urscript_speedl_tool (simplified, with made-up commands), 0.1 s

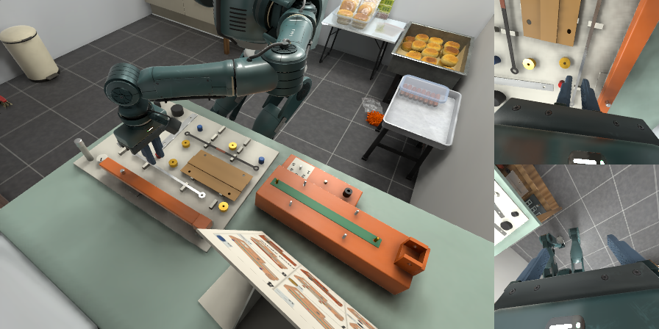R -372 294 911, 0 100 0, -64 0 77, 110. L -218 499 415, 1 100 1, -55 1 -83, 18. Base. Camera 561, 2 79 62, 100 -2 0

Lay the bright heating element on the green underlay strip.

right: speedl(in_tool([0.000, 0.000, 0.000, 0.00, 0.00, 0.00]), a=5)
right: rq_move(0)
left: speedl(in_tool([-0.001, -0.002, 0.005, 0.00, 0.00, 0.00]), a=5)
left: rq_move(213)
set_base([0.000, 0.000, 0.00])
